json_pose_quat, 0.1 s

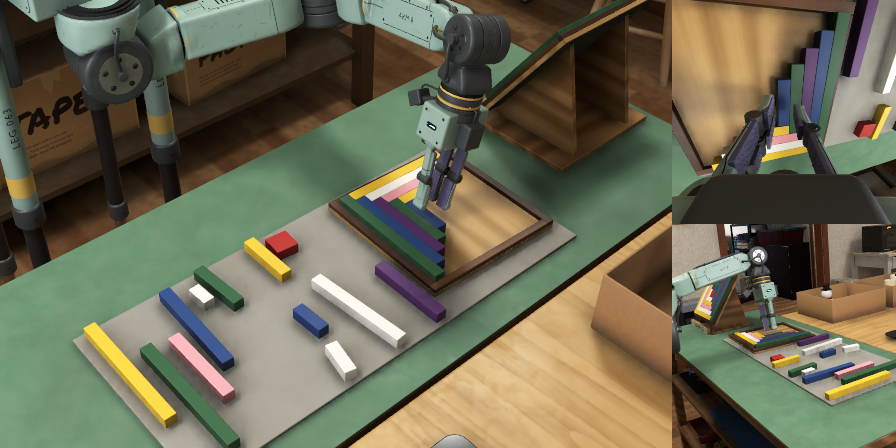R 678 253 863, -1 -26 -97, -5 -96 26, 24. Base. Camera 1419 -580 1769, -57 50 -66, 66 75 0
{"arm": {"position": [0.678, 0.253, 0.863], "rotation": [0.131, 0.991, -0.023, 0.000], "gripper": 0.024}, "base": [0.000, 0.000, 0.000]}

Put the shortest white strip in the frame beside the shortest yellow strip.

{"arm": {"position": [0.669, 0.217, 0.868], "rotation": [0.125, 0.992, -0.019, -0.001]}}
